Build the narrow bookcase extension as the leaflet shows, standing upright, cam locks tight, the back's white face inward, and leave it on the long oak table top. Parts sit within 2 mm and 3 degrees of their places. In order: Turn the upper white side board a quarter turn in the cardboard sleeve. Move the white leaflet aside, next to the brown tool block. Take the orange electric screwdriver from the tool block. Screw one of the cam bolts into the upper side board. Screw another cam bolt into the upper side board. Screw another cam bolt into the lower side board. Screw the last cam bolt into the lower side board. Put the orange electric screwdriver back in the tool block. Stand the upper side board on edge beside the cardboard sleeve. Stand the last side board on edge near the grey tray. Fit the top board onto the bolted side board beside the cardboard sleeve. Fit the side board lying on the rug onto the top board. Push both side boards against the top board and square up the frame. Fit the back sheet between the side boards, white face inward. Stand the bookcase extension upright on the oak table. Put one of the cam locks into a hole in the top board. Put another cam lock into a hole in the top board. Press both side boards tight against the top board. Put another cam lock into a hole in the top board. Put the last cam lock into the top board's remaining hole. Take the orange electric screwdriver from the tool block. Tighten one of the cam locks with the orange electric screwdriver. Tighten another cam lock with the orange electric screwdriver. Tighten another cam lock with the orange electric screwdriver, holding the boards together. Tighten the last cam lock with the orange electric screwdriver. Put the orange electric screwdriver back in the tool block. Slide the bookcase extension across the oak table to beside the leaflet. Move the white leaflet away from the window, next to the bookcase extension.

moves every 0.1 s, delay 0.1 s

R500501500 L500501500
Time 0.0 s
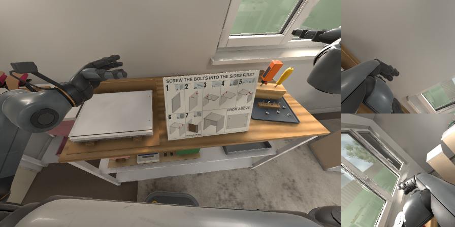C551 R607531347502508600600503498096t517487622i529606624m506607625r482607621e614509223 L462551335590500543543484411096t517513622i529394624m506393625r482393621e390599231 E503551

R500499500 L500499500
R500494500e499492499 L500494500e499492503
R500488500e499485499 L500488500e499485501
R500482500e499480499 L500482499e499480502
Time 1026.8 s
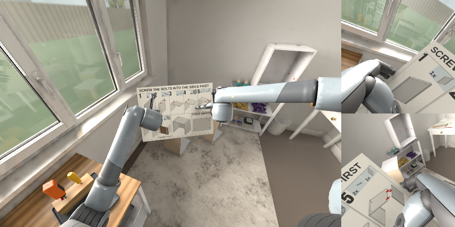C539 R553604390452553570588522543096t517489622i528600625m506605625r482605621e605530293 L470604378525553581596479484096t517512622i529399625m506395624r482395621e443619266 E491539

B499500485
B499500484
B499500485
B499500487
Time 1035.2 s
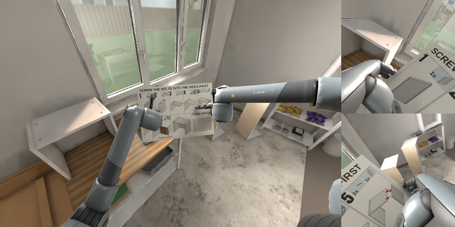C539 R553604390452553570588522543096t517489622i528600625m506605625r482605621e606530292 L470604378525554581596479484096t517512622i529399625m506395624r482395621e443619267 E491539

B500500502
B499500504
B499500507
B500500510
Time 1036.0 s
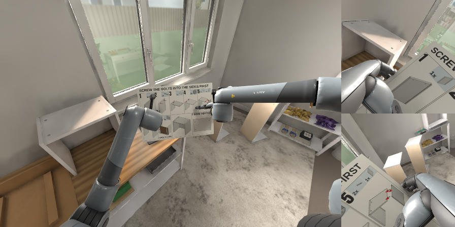C539 R553604390452553570588522543096t517489622i528600625m506605625r482605621e606530292 L470604378525553581596479484096t517512622i529399625m506395624r482395621e443619267 E491539

B499500516
B499500516
B500500516
B500500516
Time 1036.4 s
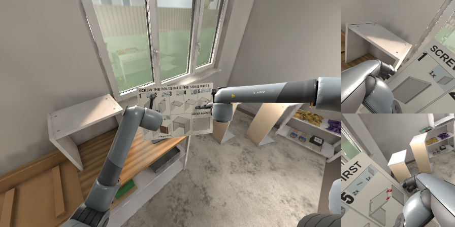C539 R553604390452553570588522543096t517489622i528600625m506605625r482605621e606530292 L470604378525553581596479484096t517512622i529399625m506395624r482395621e443619267 E491539

B500500514
B500500512
B500500510
B500500508
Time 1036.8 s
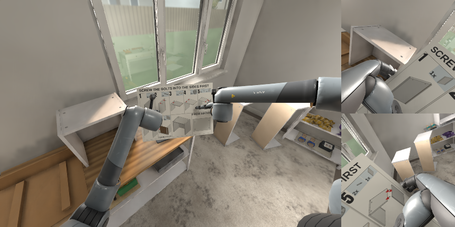C539 R553604390452553570588522543096t517489622i528600625m506605625r482605621e606530292 L470604378525554581596479484096t517512622i529399625m506395624r482395621e443619267 E491539

B500500505
hold
B499500501
B500500503
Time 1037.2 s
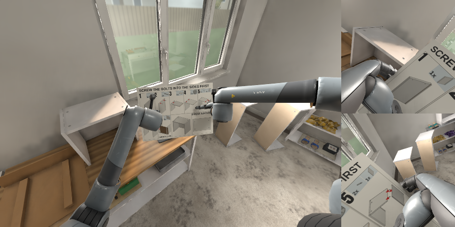C539 R553604390452553570588522543096t517489622i528600625m506605625r482605621e606530292 L470604378525553581596479484096t517512622i529399625m506395624r482395621e443619267 E491539

B500500506
B500500509
B499500511
B500500513
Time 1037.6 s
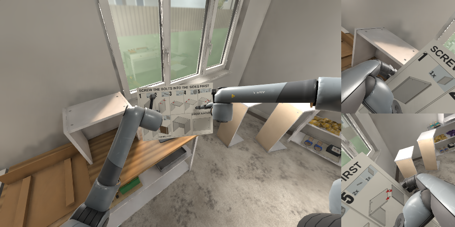C539 R553604390452553570588522543096t517489622i528600625m506605625r482605621e606530292 L470604378525554581596479484096t517512622i529399625m506395624r482395621e443619267 E491539

B500500515
B500500516
B499500517
B499500517
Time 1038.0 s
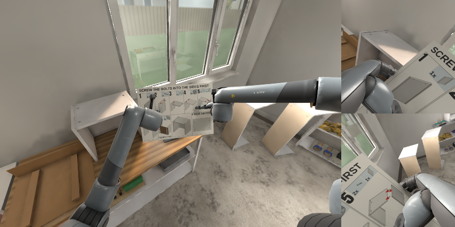C539 R553604390452553570588522543096t517489622i528600625m506605625r482605621e606530292 L470604378525554581596479484096t517512622i529399625m506395624r482395621e443619267 E491539

B500500516
B500500515
B500500514
B500500513
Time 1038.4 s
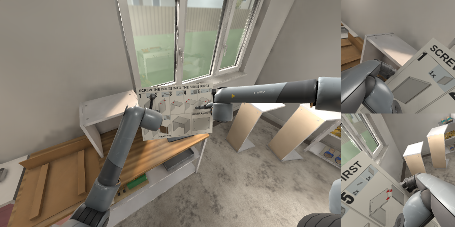C539 R553604390452553570588522543096t517489622i528600625m506605625r482605621e606530292 L470604378525553581596479484096t517512622i529399625m506395624r482395621e443619267 E491539

B500500511
B500500508
B500500506
hold
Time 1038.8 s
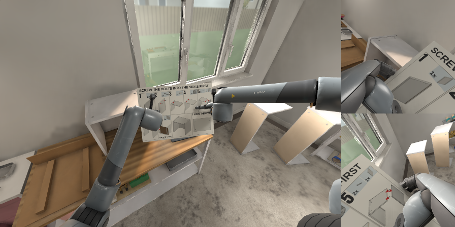C539 R553604390452553570588522543096t517489622i528600625m506605625r482605621e606530292 L470604378525553581596479484096t517512622i529399625m506395624r482395621e443619267 E491539

hold
B500500502
B499500505
B499500508
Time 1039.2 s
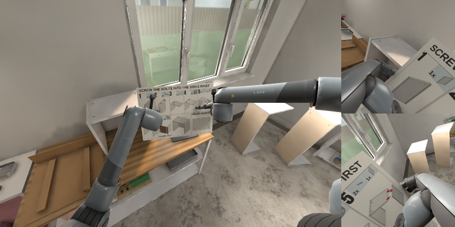C539 R553604390452553570588522543096t517489622i528600625m506605625r482605621e605530292 L470604378525554581596479484096t517512622i529399625m506395624r482395621e443619267 E491539

B500500511
B500500513
B500500514
B500500515
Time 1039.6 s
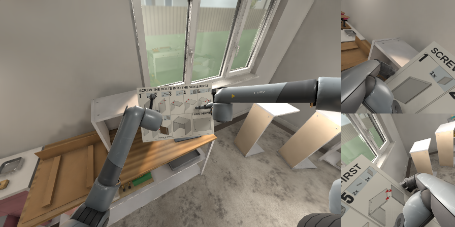C539 R553604390452553570588522543096t517489622i528600625m506605625r482605621e606530292 L470604378525553581596479484096t517512622i529399625m506395624r482395621e443619267 E491539

B500500516
B499500517
B499500517
B500500516
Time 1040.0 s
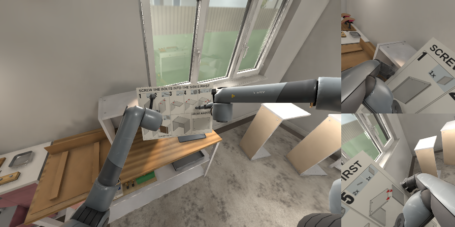C539 R553604390452553570588522543096t517489622i528600625m506605625r482605621e606530291 L470604378525554581596479484096t517512622i529399625m506395624r482395621e443619267 E491539

B500500515
B500500514
B500500512
B500500510
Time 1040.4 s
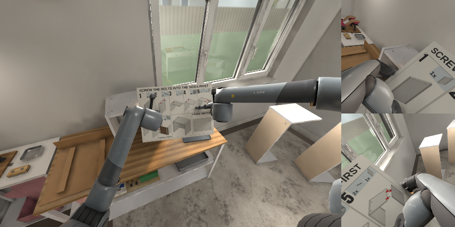C539 R553604390452553570588522543096t517489622i528600625m506605625r482605621e606530292 L470604378525554581596479484096t517512622i529399625m506395624r482395621e443619267 E491539

B500500507
B500500505
hold
B499500502
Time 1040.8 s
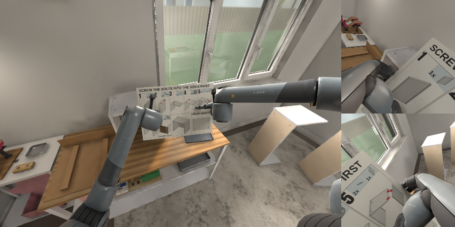C539 R553604390452553570588522543096t517489622i528600625m506605625r482605621e606530292 L470604378525553581596479484096t517512622i529399625m506395624r482395621e443619267 E491539

B499500503
B500500505
B500500508
B500500511
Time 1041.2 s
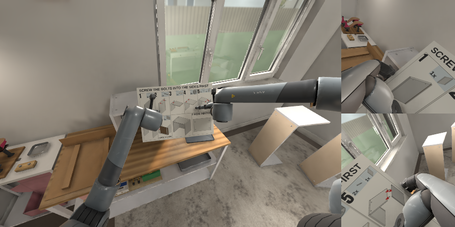C539 R553604390452553570588522543096t517489622i528600625m506605625r482605621e605530292 L470604378525553581596479484096t517512622i529399625m506395624r482395621e443619267 E491539

B500500514
B500500515
B500500516
B500500516
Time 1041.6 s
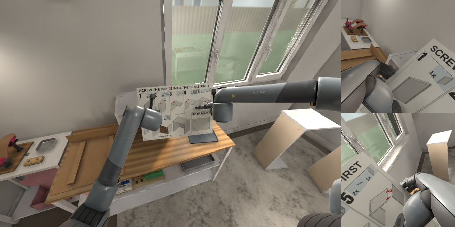C539 R553604390452553570588522543096t517489622i528600625m506605625r482605621e606530291 L470604378525554581596479484096t517512622i529399625m506395624r482395621e443619267 E491539

B499500516
B499500516
B500500516
B500500515
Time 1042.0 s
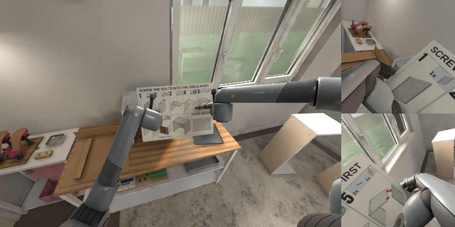C539 R553604390452553570588522543096t517489622i528600625m506605625r482605621e606530292 L470604378525553581596479484096t517512622i529399625m506395624r482395621e443619267 E491539

B500500514
Ri498489503 B500500512
B500500509
B499500506
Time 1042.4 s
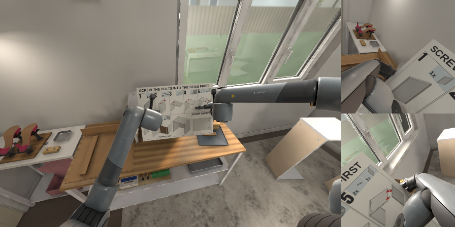C539 R553604390452553570588522543096t517489622i529602625m506605625r482605621e606530292 L470604378525554581596479484096t517512622i529399625m506395624r482395621e443619267 E491539

B500500504
hold
B500500503
B499500506
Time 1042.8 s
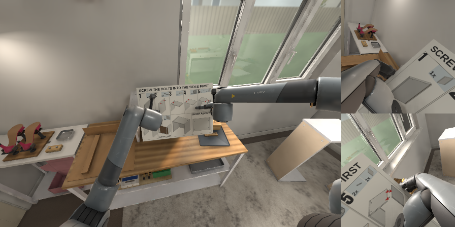C539 R553604390452553570588522543096t517489622i529602625m506605625r482605621e605530292 L470604378525553581596479484096t517512622i529399625m506395624r482395621e443619267 E491539

B500500510
B500500513
B500500515
B499500515
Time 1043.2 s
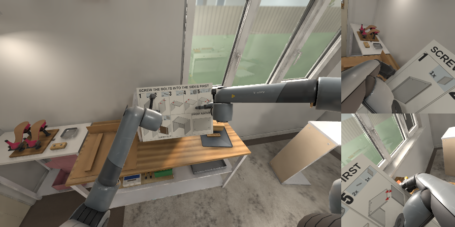C539 R553604390452553570588522543096t517489622i529602625m506605625r482605621e606530292 L470604378525553581596479484096t517512622i529399625m506395624r482395621e443619267 E491539

B500500514
B500500511
B500500508
hold
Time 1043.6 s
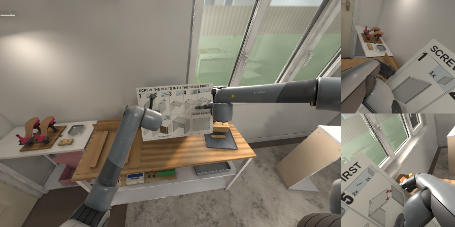C539 R554604390452553570588522543096t517489622i529602625m506605625r482605621e606530292 L470604378525553581596479484096t517512622i529399625m506395624r482395621e443619267 E491539

hold
hold
B500500500
hold
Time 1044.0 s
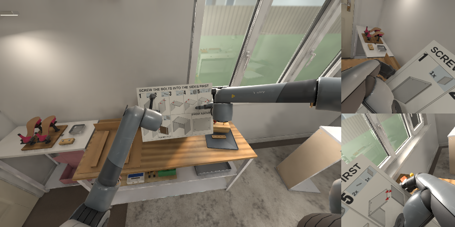C539 R554604390452553570588522543096t517489622i529602625m506605625r482605621e605530292 L470604378525553581596479484096t517512622i529399625m506395624r482395621e443619267 E491539

hold
hold
hold
hold
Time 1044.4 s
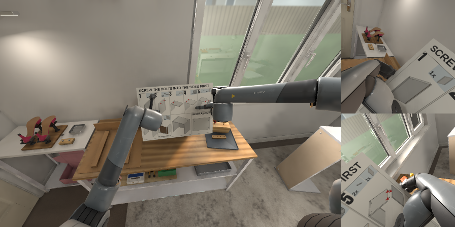C539 R554604390452553570588522543096t517489622i529602625m506605625r482605621e606530292 L470604378525553581596479484096t517512622i529399625m506395624r482395621e443619266 E491539

hold
hold
hold
hold
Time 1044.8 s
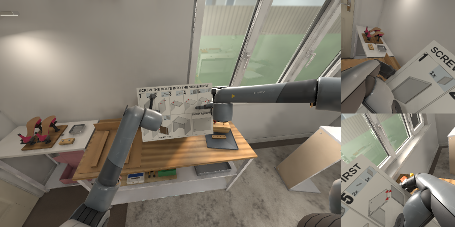C539 R554604390452553570588522543096t517489622i529602625m506605625r482605621e605530292 L470604378525553581596479484096t517512622i529399625m506395624r482395621e443619267 E491539

hold
hold
hold
Li498512502
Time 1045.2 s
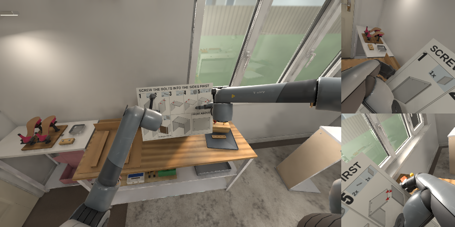C539 R554604390452553570588522543096t517489622i529602625m506605625r482605621e605530292 L470604378525553581596479484096t517512622i529399625m506395624r482395621e443619266 E491539

hold
hold
Ri498487502
hold
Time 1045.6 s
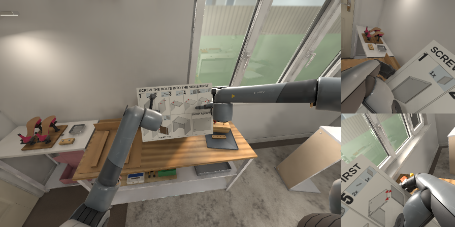C539 R553604390452553570588522543096t517489622i529602625m506605625r482605621e605530292 L470604378525553581596479484096t517512622i528400625m506395624r482395621e443619267 E491539

Ri498488502
Ri498490502
Ri498490502
Ri498490502
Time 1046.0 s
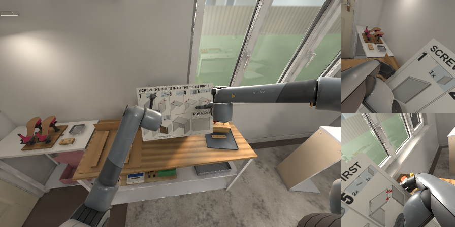C539 R553604390452553570588522543096t517489622i528600625m506605625r482605621e605530292 L470604378525553581596479484096t517512622i528400625m506395624r482395621e443619267 E491539

Ri498489502
Ri498489502
Ri498489502
hold
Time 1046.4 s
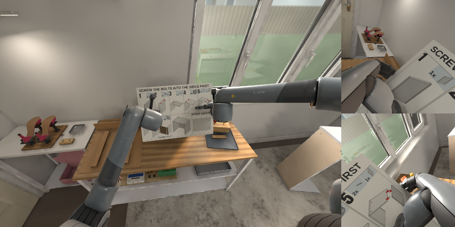C539 R553604390452553570588522543096t517489622i528599625m506605625r482605621e605530292 L470604378525553581596479484096t517512622i528400625m506395624r482395621e443619267 E491539

hold
hold
hold
hold
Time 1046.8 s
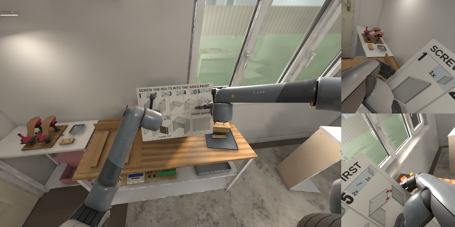C539 R553604390452553570588522543096t517489622i528599625m506605625r482605621e605530292 L470604378525553581596479484096t517512622i528400625m506395624r482395621e443619267 E491539

hold
hold
hold
hold
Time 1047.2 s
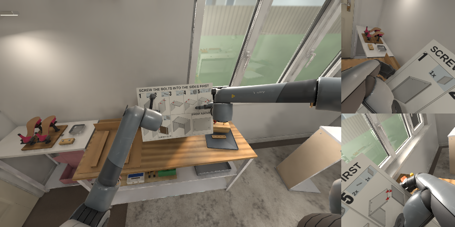C539 R553604390452553570588522543096t517489622i528599625m506605625r482605621e605530292 L470604378525553581596479484096t517512622i528400625m506395624r482395621e443619267 E491539

hold
Ri498490502
Ri498490502
Ri498490502
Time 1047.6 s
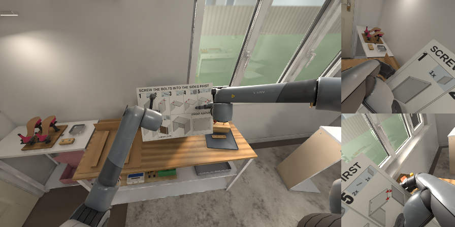C539 R553604390452553570588522543096t517489622i528599625m506605625r482605621e605530292 L470604378525553581596479484096t517512622i528400625m506395624r482395621e443619267 E491539

Ri498490502
Ri498490502
Ri498490502
Ri498490502
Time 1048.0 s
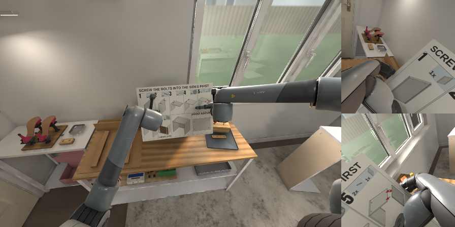C539 R553604390452553570588522543096t517489622i528599625m506605625r482605621e605530292 L470604378525553581596479484096t517512622i528400625m506395624r482395621e443619267 E491539

Ri498490502
Ri498490502
Ri498490502
Ri498490502
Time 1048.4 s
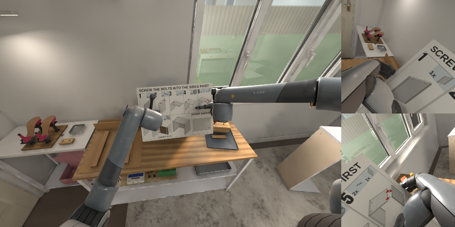C539 R553604390452553570588522543096t517489622i528599625m506605625r482605621e605530292 L470604378525553581596479484096t517512622i528400625m506395624r482395621e443619267 E491539

Ri498490502
Ri498490502
Ri498490502
Ri498490502
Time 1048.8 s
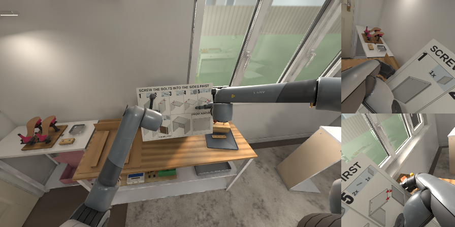C539 R553604390452553570588522543096t517489622i528599625m506605625r482605621e605530292 L470604378525553581596479484096t517512622i528400625m506395624r482395621e443619267 E491539

hold
hold
Ri498489502
hold
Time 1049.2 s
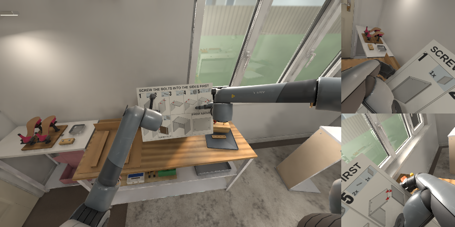C539 R553604390452553570588522543096t517489622i528600625m506605625r482605621e605530292 L470604378525553581596479484096t517512622i528400625m506395624r482395621e443619267 E491539

hold
Ri498490502
Ri498490502
Ri498490502
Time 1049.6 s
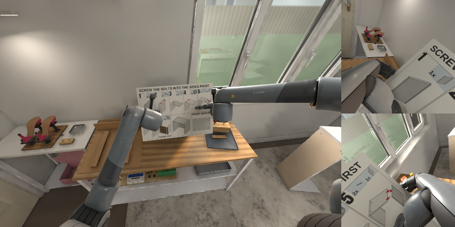C539 R553604390452553570588522543096t517489622i528599625m506605625r482605621e605530292 L470604378525553581596479484096t517512622i528400625m506395624r482395621e443619267 E491539

Ri498490502
Ri498490502
Ri498490502
Ri498490502
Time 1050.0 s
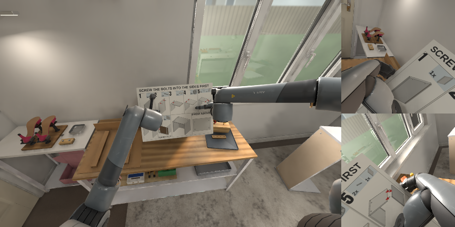C539 R553604390452553570588522543096t517489622i528599625m506605625r482605621e605530292 L470604378525553581596479484096t517512622i528400625m506395624r482395621e443619267 E491539

Ri498490502
Ri498490502
Ri498490502
Ri498490502
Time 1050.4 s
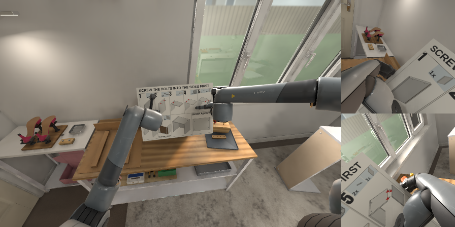C539 R553604390452553570588522543096t517489622i528599625m506605625r482605621e605530292 L470604378525553581596479484096t517512622i528400625m506395624r482395621e443619267 E491539

Ri498490502
Ri498490502
Ri498490502
Ri498490502
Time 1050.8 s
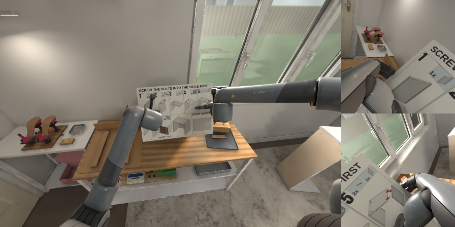C539 R553604390452553570588522543096t517489622i528599625m506605625r482605621e605530292 L470604378525553581596479484096t517512622i528400625m506395624r482395621e443619267 E491539

Ri498490502
Ri498490502
Ri498490502
Ri498490502
